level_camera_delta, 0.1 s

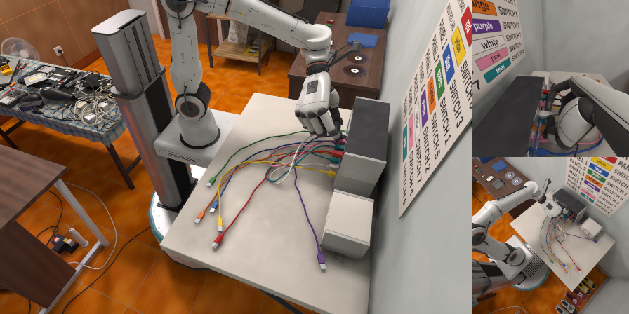R 272 583 616, 44 83 -33, -56 -3 -83, 0, tips 21 51 155, 36 77 157, 9 62 98, -14 57 87, -30 57 79. Base. Camera 698, -4 73 68, 100 5 0

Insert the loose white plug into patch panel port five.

R506499498500499501500t505516492i493485490m500500496r500501496l500501497 B500500500
